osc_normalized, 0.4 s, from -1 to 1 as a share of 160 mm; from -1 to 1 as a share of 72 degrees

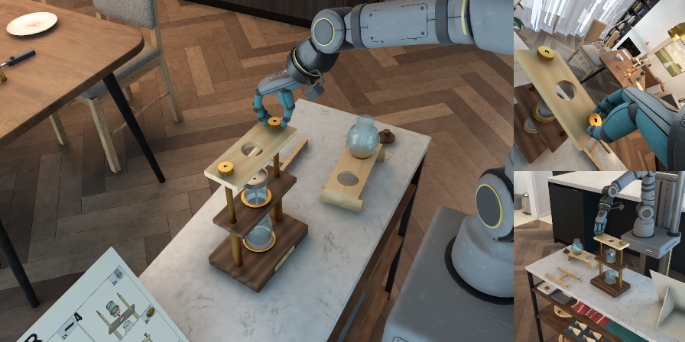R 478 -12 303, -2 0 -100, 99 13 -2, 17, tips 11 24 104, 18 55 105, 3 54 105. Base. Camera 117 589 843, 41 -60 -69, -85 -52 -5

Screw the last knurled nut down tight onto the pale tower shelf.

[0.005, -0.007, 0.007, 0.001, -0.001, -0.583, 0.93, 0.003, 0.007, 0.000, 0.001, -0.007, -0.001, 0.000, -0.013, -0.003, 0.000, 0.000, 0.000]
